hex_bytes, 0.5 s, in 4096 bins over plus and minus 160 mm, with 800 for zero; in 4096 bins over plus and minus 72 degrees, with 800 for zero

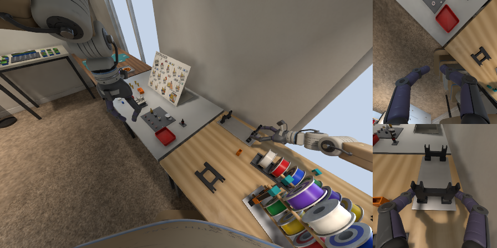R 399 553 434, -52 57 64, 77 0 63, 81, tips 0 -48 146, 0 49 146. L -206 312 311, 0 100 0, 100 0 -3, 20, tips 0 19 146, 0 -18 147. Base. Camera 1405, 0 74 67, 100 0 0

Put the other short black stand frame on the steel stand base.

7D17FA8288087F87F37A2800800800800800800800800800800800800D6A800800800800800800800800800
